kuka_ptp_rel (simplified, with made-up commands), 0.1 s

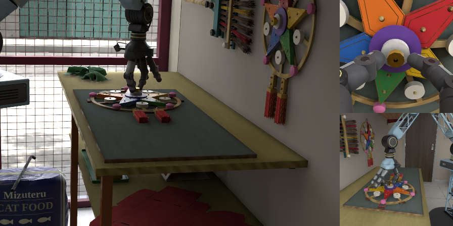R joints 8 37 16 102 -15 43 -3, 730 47 74, 1 0 -100, 95 32 0, 31, tips 0 -28 176, 30 124 157, 0 26 178, -30 123 158. Torso joints 467. Base. Camera -670 -1577 517, 68 69 -25, 72 -69 5

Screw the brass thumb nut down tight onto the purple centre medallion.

PTP_REL {A1 1.88, A2 0.34, A3 2.53, A4 0.10, A5 -2.15, A6 0.36, A7 -8.80}
GRIP(30.4)
